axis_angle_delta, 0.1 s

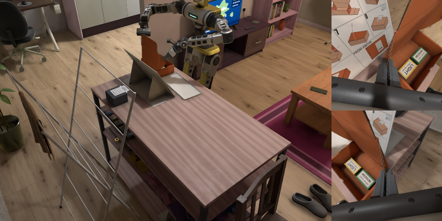R 496 -162 1043, 50 53 -68, 76 -65 5, 2. L 509 141 1044, 45 -58 -68, -82 -57 -5, 2. Base. Camera 1604 1644 2058, -46 -63 -63, -80 60 -1

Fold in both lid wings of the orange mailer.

right position: -0.6 0.7 -0.1; rotation: 0.05 0.03 -1.00 10.1; gripper: 0.3
left position: -0.7 -0.8 -0.1; rotation: -0.06 0.08 0.99 10.1; gripper: 0.3
base: 0.0 0.0 0.0
